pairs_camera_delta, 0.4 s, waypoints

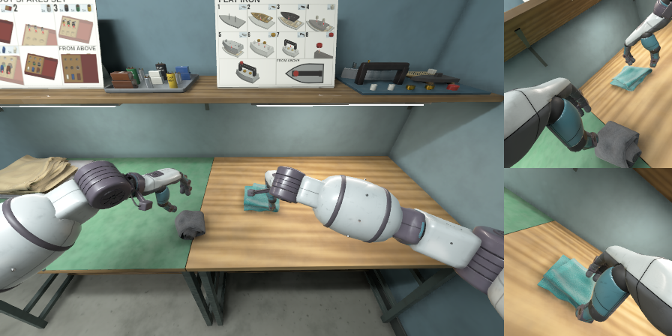R 75 113 748, 0 69 73, 0 -73 69, 70, tips 21 13 154, 30 103 155, 6 103 155. L -249 106 650, 8 66 74, -37 71 -59, 50, tips 21 -23 153, 29 -93 155, 6 -93 155. Base. Head 0 37. Camera 1403, 0 -80 -60

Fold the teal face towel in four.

R: position x=-17 y=-33 z=+57 rotation rx=-7.0 ry=+4.4 rz=+4.3 grip=-24 thumb thumb_x=+0 thumb_y=+12 thumb_z=+0 index index_x=+0 index_y=-10 index_z=+0 middle middle_x=+0 middle_y=-12 middle_z=+0 | L: position x=+0 y=+0 z=+0 grip=-1 thumb thumb_x=+0 thumb_y=+0 thumb_z=+0 index index_x=+0 index_y=+0 index_z=+0 middle middle_x=+0 middle_y=+0 middle_z=+0 | base forward=+0 left=+0 turn_left=+0.0
